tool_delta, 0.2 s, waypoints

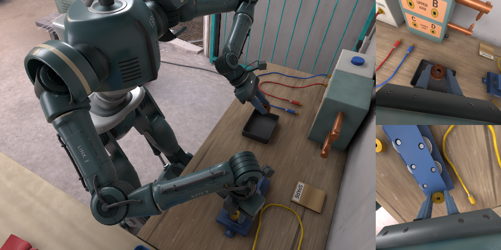R 114 703 346, 0 100 0, 72 0 -69, 28. L 255 658 724, 66 71 -24, -35 1 -94, 35. Base. Camera 768, -1 72 70, 100 2 0

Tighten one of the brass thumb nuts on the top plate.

R500499500500500502472 L500500500500500500465 B500500500
